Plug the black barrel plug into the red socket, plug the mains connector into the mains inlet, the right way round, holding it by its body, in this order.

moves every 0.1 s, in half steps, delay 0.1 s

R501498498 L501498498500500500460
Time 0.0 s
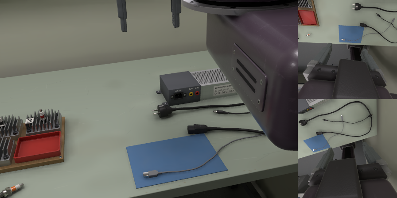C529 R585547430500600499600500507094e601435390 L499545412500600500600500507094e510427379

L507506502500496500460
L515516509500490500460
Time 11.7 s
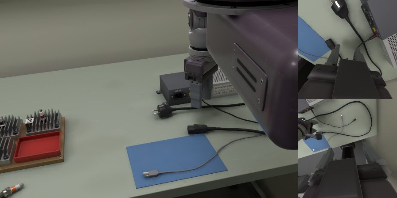C529 R585547430500600499600500507094e601434390 L531609440501600501546499589048e528487414

L494512439498436501500
L496508455500454500500
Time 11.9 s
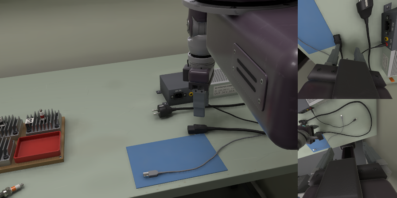C529 R585547430500600499600500507094e601434390 L530611433501600500520500598048e528487414

L497504474500470500500
L498500486
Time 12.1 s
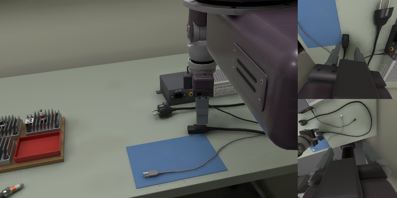C529 R585547430500600499600500507094e601434390 L529612429501600500504500600048e528487413

L501498496500498500500
L501498498500500500500
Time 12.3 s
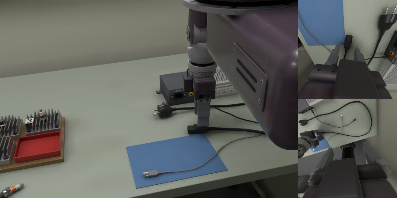C529 R585547430500600499600500507094e601434390 L529612428501600500500500600048e528487413

hold
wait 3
L500512500
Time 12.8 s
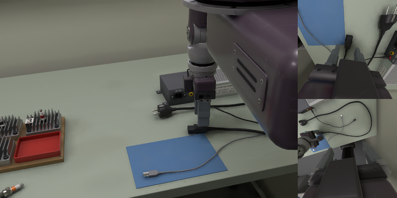C529 R585547430500600499600500507094e601434390 L529612428501600500500500600048e528487413

L500524500
L499532498
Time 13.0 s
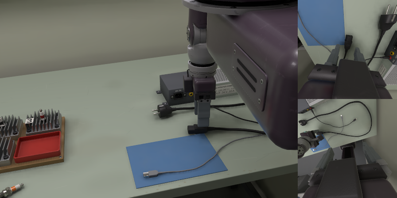C529 R585547430500600499600500507094e601434390 L529614428501600500500500600048e528490413

L499534498
L499528498
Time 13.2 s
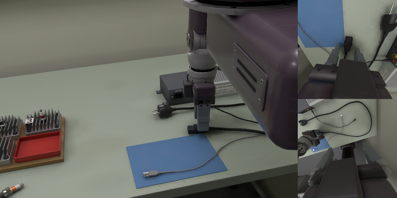C529 R585547430500600499600500507094e601434390 L529618428501600500500500600048e528494414

L499520498501498502460
L499510498501498502460
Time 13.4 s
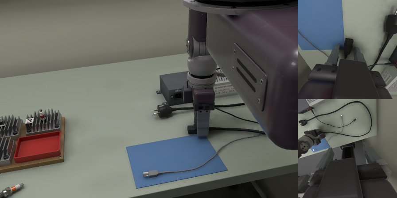C529 R585547430500600499600500507094e601434390 L529621428501600500500500600048e528496414

L502500499502500499460
L500500500502500499490
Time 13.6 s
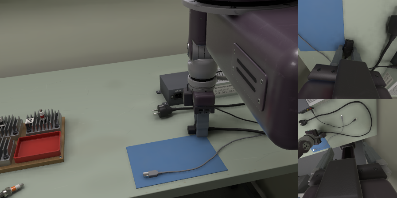C529 R585547430500600499600500507094e601434390 L529622428500600500500500600025e528497414

L499498498500500500490
L499498498500500500490
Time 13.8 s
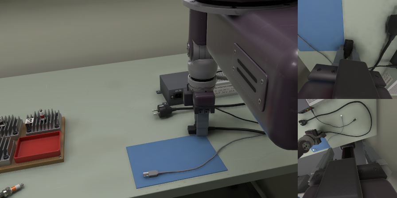C529 R585547430500600499600500507094e601434390 L529622428500600500500500600025e528497414

hold
hold
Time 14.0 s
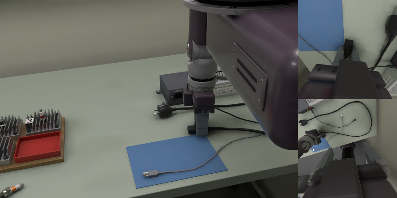C529 R585547430500600499600500507094e601434390 L529622428500600500500500600025e528497414

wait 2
L502486499
L501474502500504500500
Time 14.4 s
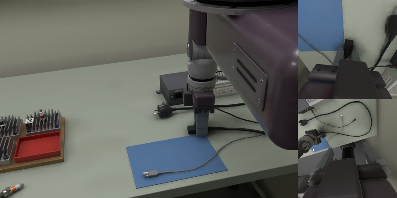C529 R585547430500600499600500507094e601434390 L529621428500600500500500600025e528495414

L495466512500524500500
L490464525500546500500
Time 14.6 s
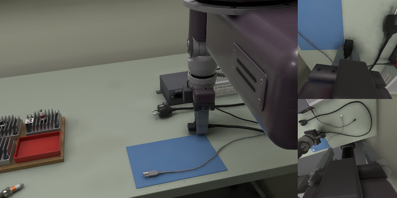C529 R585547430500600499600500507094e601434390 L529618429500600501504499600025e527492414

L486478535498566499500
L482494542498580499500
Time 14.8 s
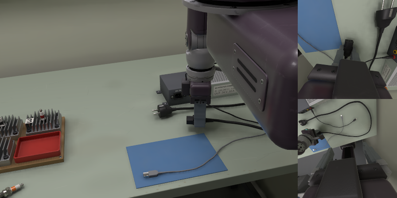C529 R585547430500600499600500507094e601434390 L528614433500600500525499597025e526491414

L481502546499584498500
L481502546500584500500
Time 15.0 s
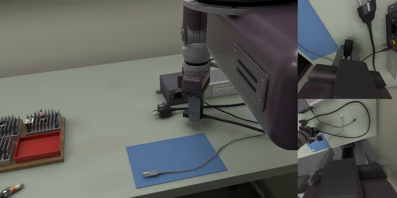C529 R585547430500600499600500507094e601434390 L526614438501600499554500584025e524493415

L483502544502582499500
L484502541499578498500
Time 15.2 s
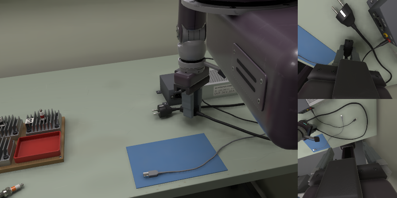C529 R585547430500600499600500507094e601434390 L523615443501600498578500563025e523495415

L486500535500562500500
L489500530502544499500
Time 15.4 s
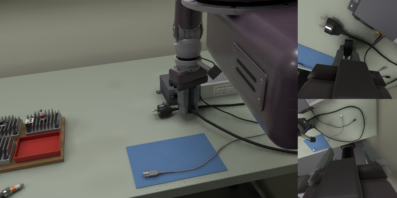C529 R585547430500600499600500507094e601434390 L522615448501600498592500539025e522498416

L492500525500528500500
L495498520500514500500
